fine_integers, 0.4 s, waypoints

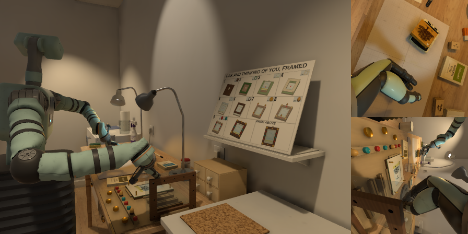R 469 -402 148, 66 12 -74, -10 99 7, 0, tips 13 34 103, 18 42 105, 6 43 105. L 447 241 112, 90 -15 -42, 33 -41 85, 13, tips 10 -16 105, 17 -43 105, 3 -42 105. Base. Camera 198 -1168 445, 41 91 -9, 91 -41 -1
46884,-40154,14830,-909,24027,1352,0,1304,3366,10336,1783,4197,10485,551,4265,10474,44687,24075,11250,18937,10921,10837,1346,999,-1631,10504,1725,-4311,10547,272,-4162,10481,0,0,0

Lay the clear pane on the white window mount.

46827,-40173,19636,-910,24027,1349,0,1658,6062,8837,1544,2380,9445,391,3175,9884,44658,24080,11262,18935,10918,10841,1315,1004,-1609,10504,1722,-4240,10516,312,-4102,10460,-1,6,-1
